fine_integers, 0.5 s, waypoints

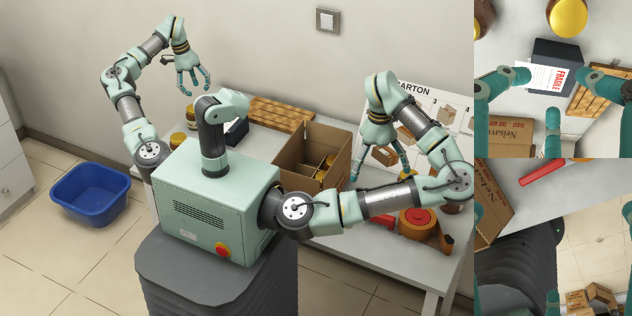R 331 -298 301, 0 0 -100, -76 -64 0, 142, tips 0 -82 147, 71 41 147, -71 41 147. L 542 435 198, 6 -22 -97, 75 65 -11, 52, tips 0 35 146, 29 -17 147, -30 -17 147. Base. Camera -843 -666 1380, 62 43 -65, 52 -85 -7
33088,-29780,30070,28458,-13239,-19,14210,0,-8215,14669,7138,4109,14674,-7111,4122,14670,54215,43510,19804,12212,27265,-2708,5242,0,3463,14632,2918,-1702,14655,-2966,-1708,14662,0,0,0

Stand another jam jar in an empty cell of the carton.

33145,-29707,30069,28448,-13236,-28,14159,0,-8206,14674,7143,4101,14677,-7058,4074,14652,55673,47623,14154,10815,27695,-2593,8005,0,4752,14623,4117,-2371,14646,-4208,-2405,14656,-5,9,0
